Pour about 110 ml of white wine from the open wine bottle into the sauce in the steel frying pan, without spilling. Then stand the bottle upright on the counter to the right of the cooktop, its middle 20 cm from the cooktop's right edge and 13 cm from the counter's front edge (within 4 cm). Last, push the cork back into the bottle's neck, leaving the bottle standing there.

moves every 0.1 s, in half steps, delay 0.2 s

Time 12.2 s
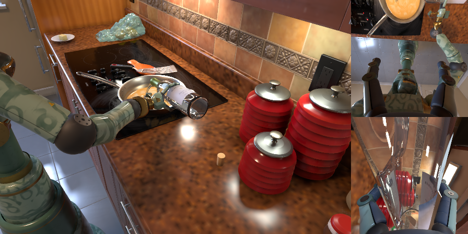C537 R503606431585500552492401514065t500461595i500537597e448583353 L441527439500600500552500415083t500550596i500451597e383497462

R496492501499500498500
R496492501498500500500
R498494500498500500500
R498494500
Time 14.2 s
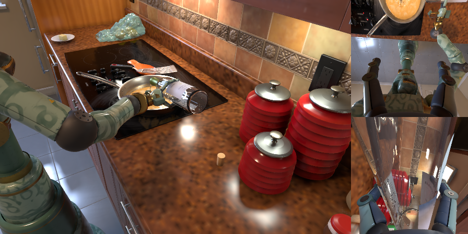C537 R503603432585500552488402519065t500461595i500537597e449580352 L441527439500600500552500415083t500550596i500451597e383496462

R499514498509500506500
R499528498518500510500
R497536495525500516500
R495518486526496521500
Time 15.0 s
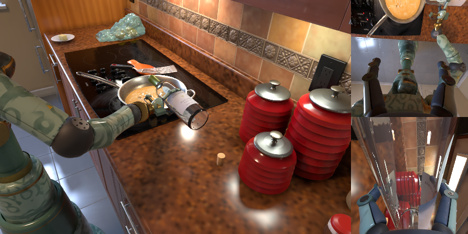C537 R503609428584502554505400496065t500461595i500537597e446583350 L441527440500600500552500415083t500550596i500451597e383496462

R492482471525494524500
R490482471527492523500
R490482471527492523500
R491484469526494522500
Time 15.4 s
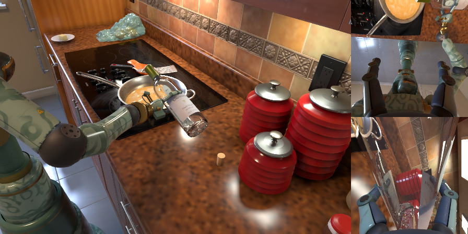C537 R502606422581506559524406477065t500461595i500537597e445581341 L441527439500600500552500415083t500550596i500451597e383496463

R491486467526494522500
R491488467525494524500
R489488467525494524500e491484469
R489488467527492523500e488486471
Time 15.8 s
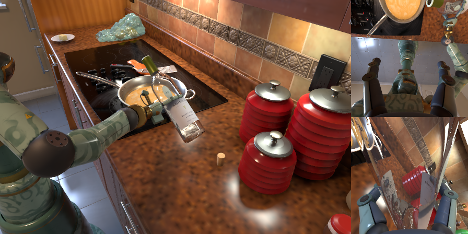C537 R501603415576508564542418460065t500461595i500537597e443578333 L441527439500600500552500415083t500550596i500451597e383496463

R489490467527492523500
R489492467525494524500
R488494464525494524500
R488496464527494523500
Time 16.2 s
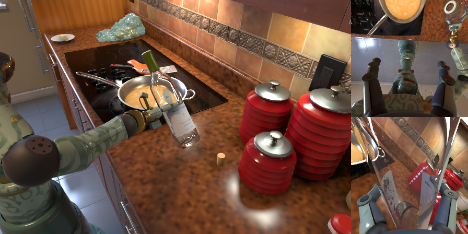C537 R499601408571508570558437448065t500462595i500538597e440575325 L441527439500600500552500415083t500550596i500451597e383496463

R488500464527494523500
R486502462527494525500
R486506462527494525500
R484512461527492525500
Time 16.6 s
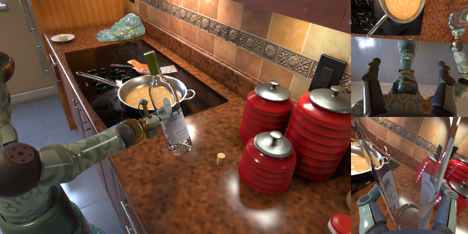C537 R497601400566506575570460441065t500462595i500538597e435574319 L441527439500600500552500415083t500550596i500451597e383496463

R484520461527492525500
R486532466524494520500
R488542472519496517500
R490538483512498511500
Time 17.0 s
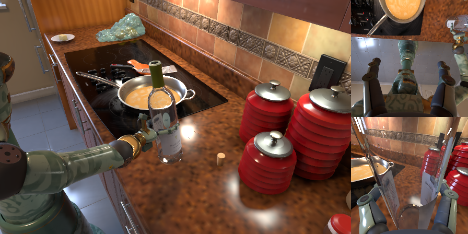C537 R494605391561503579579487440065t500462595i500538597e434570316 L441527439500600500552500415083t500550596i500451597e383496463

R493528494
hold
R496502501
hold
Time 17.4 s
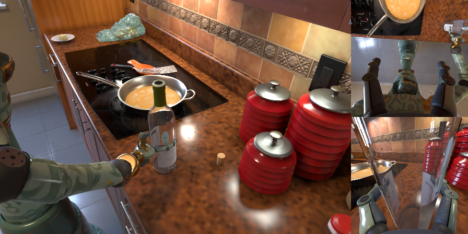C537 R493613387560500580580499440065t500463595i500538597e433573317 L441527439500600500552500415083t500550596i500451597e383497463

R496500499
hold
hold
hold
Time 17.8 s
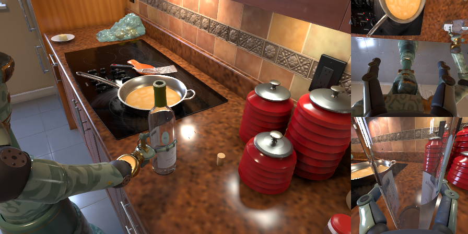C537 R493613387560500580580499440065t500463595i500538597e433573317 L441527439500600500552500415083t500550596i500451597e383497463

hold
Ri500441467
hold
hold
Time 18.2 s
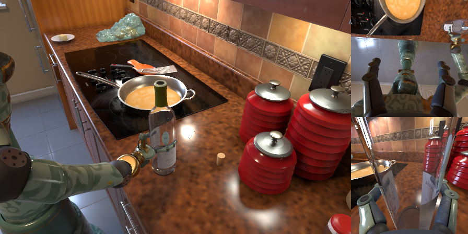C537 R493614387560500580580499440065t500463595i500539597e433573317 L441527439500600500552500415083t500550596i500451597e383497463

hold
R496500501500500500500t500530495i500456489
Rt500505501i500492501
Rt500498500i500501500
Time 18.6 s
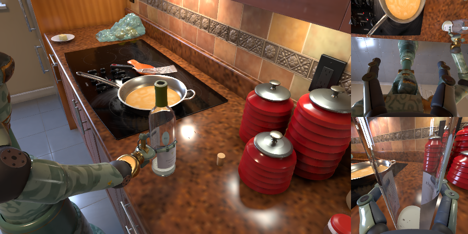C537 R493614387560500580580499440065t500463595i500539597e433573317 L441527439500600500552500415083t500550596i500451597e383497463

Rt500496500i500503501
Rt500492499i500506500
Rt500486500i500508500
Rt500490501i500506500
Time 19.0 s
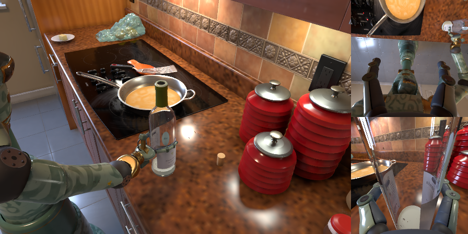C537 R493614387560500580580499440071t500461595i500542597e433574317 L441527439500600500552500415083t500550596i500451597e383497463

Rt500496501
hold
Rt500502500i500499500
R493496494t500501500
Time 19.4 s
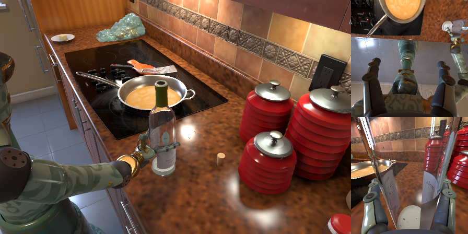C537 R493614387560500580580499440083t500448596i500550597e433574317 L441527439500600500552500415083t500550596i500451597e383497463

R482494479500498502500
R468492462498496501500
R454490444496496501500
R451488431494492501500
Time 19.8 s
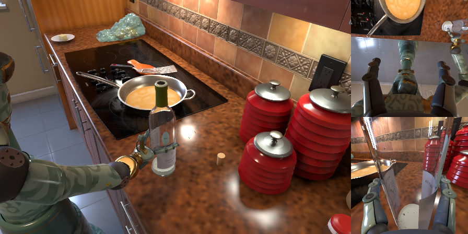C537 R492614385559501581581500441083t500450596i500549597e433572316 L441527439500600500552500415083t500550596i500451597e383497463

R461484423487488495500
R485482425477482484500
R521482437468476472500
R547482448462472462500
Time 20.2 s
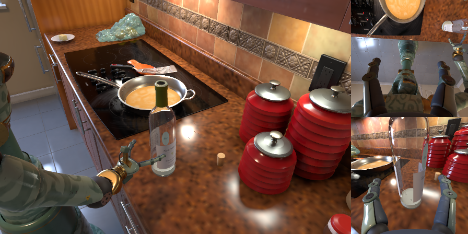C537 R483611370554505584584496446083t500450596i500549597e430559309 L441527439500600500552500415083t500550596i500451597e383497463

R557480452460470460500
R556480454458470459500
R553482457458470459500
R551484465459470457500
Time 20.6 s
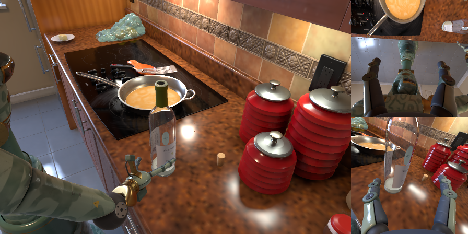C537 R491608358539517590587462469083t500450596i500549597e431556308 L441527439500600500552500415083t500550596i500451597e383497463

R546486480461472456500
R538488497464472454500
R532490514464472452500
R527490523466472451500
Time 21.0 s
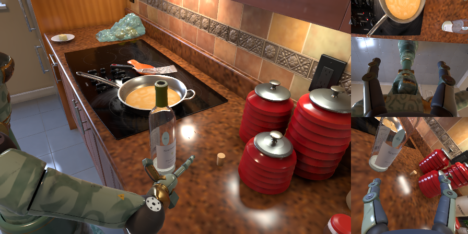C537 R503605350527534590573431504083t500450596i500549597e435561313 L441527439500600500552500415083t500550596i500451597e383497463

R525492526467474449500
R525492526467474449500
R524492528466474451500
R526492529466474451500
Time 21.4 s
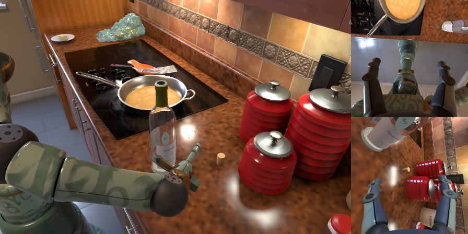C537 R510604354524547585539415536083t500450596i500549597e440563318 L441527439500600500552500415083t500550596i500451597e383497463

R524492528468472451500
R525490526468474451500
R524492528466474451500
R524492528467474449500
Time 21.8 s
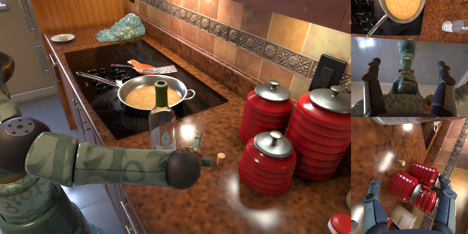C537 R517603360527558577497420560083t500450596i500549597e443563323 L441527439500600500552500415083t500550596i500451597e383497463

R524492528469474449500
R523492534468474451500
R520496546468474451500
R518500556468474453500
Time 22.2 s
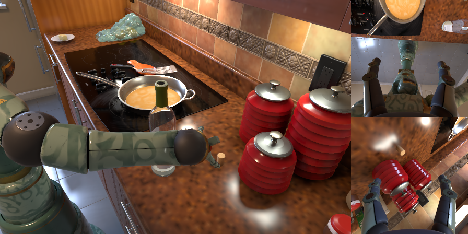C537 R523601366536563568458446573083t500450596i500549597e446563326 L441527439500600500552500415083t500550596i500451597e383496463

R514502561471476456500
R509502558476480463500
R504502542482486473500
R501500529488490481500
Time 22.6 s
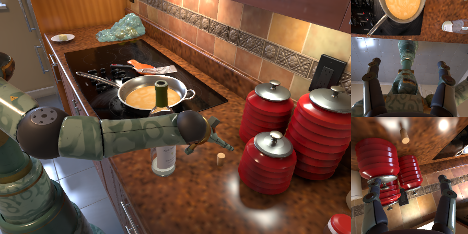C537 R528602377546564562430483570083t500450596i500549597e449564332 L441527439500600500552500415083t500550596i500451597e383496463

hold
R497498503
hold
hold
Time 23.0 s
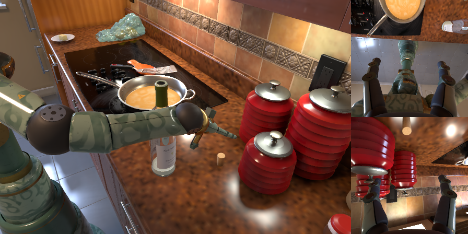C537 R530602383551563559424500565083t500450596i500549597e450565334 L441527439500600500552500415083t500550596i500451597e383496463

R496500501 L496502501
R496510501e503508503 L496510501e514528511
R496524501e503526503 L495524503e520554519
R496538501e503542505 L497540503e522568520
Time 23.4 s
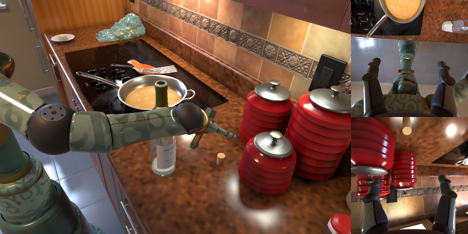C537 R530603383550563559424500565083t500450596i500549597e450565335 L441527439500600500552500415083t500550596i500451597e383497463

R496548501e503550507 L498550501e520570519
R496546501e503550507 L496548499e517566514
R496542501e503548505 L496544501e516560510
R496538499e503544503 L496540501e515556508
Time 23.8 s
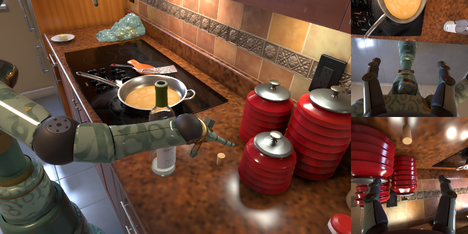C537 R530611383550563559424500565083t500450596i500549597e450572335 L442536440500600500552500415083t500550596i500451597e387510468

R496536499e503544505 L496538501e513556505
R496536501e503546503 L496538501e513556505
R496538501e503546503 L496540499e515558506
R496538501e503544503 L494540499e515558506
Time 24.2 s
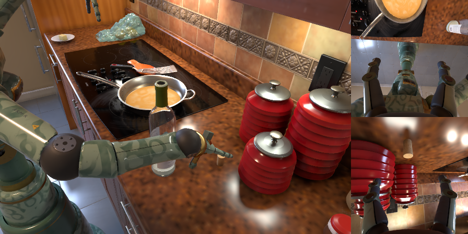C537 R530621383550563559424500565083t500450596i500549597e450582334 L442545440500600500552500415083t500550596i500451597e389522470

R496530501e502542500 L494532499e516556504
R496516501e502534500 L496518501e515546499
L496506501e511526498
hold
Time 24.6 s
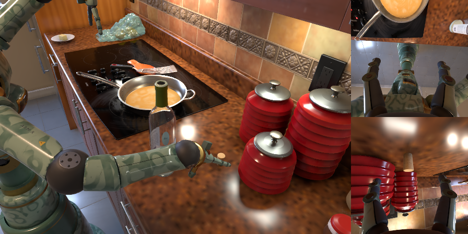C537 R530629383550563559424500565083t500450596i500549597e450592334 L441554439500600500552500415083t500550596i500451597e392534471

hold
hold
hold
R501504504t500507500i500490500
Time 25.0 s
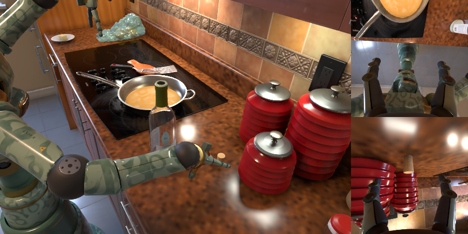C537 R530630383550563559424500565083t500450596i500549597e450593333 L441554439500600500552500415083t500550596i500451597e393537471

R506508510t500513500i500488500
R512514517t500512500i500489500
R515520522t500510500i500490500
R515520522t500507500i500489500
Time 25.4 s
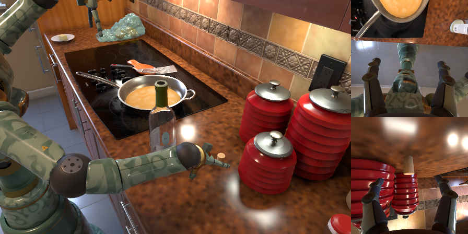C537 R531631384550563559424500565074t500457597i500541597e451594335 L441555439500600500552500415083t500550596i500451597e393537471

R516518520t500505500i500489500
R511514515t500505500i500490500
R506508510t500505500i500496500
R501502506t500507500i500497500
